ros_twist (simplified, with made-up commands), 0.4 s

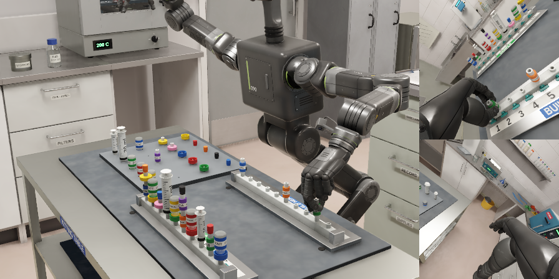R 369 -393 1274, 0 0 -100, 100 0 0, 96, tips 15 -12 123, 21 106 124, 4 106 125, -13 107 122, -28 104 102. L 426 712 934, 6 14 -99, -100 -1 -6, 4, tips 23 -35 123, 26 -59 127, 7 -49 122, -10 -43 56, -22 -42 51. Base. Camera 1240 1654 1534, -46 -82 -33, -87 50 -2

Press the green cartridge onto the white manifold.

right_twist: {linear: {x: -0.001, y: -0.001, z: 0.000}, angular: {x: 0.00, y: 0.00, z: 0.00}}
right_gripper: {position: 0.096}
right_thumb: {thumb_x: 0.000, thumb_y: 0.000, thumb_z: 0.000}
right_index: {index_x: 0.000, index_y: 0.000, index_z: 0.000}
right_middle: {middle_x: 0.000, middle_y: 0.000, middle_z: 0.000}
right_ring: {ring_x: 0.000, ring_y: 0.000, ring_z: 0.000}
right_little: {little_x: 0.000, little_y: 0.000, little_z: 0.000}
left_twist: {linear: {x: 0.000, y: -0.001, z: -0.004}, angular: {x: 0.00, y: 0.00, z: 0.00}}
left_gripper: {position: 0.009}
left_thumb: {thumb_x: 0.008, thumb_y: 0.058, thumb_z: 0.020}
left_index: {index_x: 0.011, index_y: -0.046, index_z: 0.013}
left_middle: {middle_x: 0.003, middle_y: -0.022, middle_z: 0.008}
left_ring: {ring_x: 0.000, ring_y: 0.000, ring_z: 0.000}
left_little: {little_x: 0.000, little_y: 0.000, little_z: 0.000}
cmd_vel: {linear: {x: 0.000, y: 0.000}, angular: {z: 0.000}}
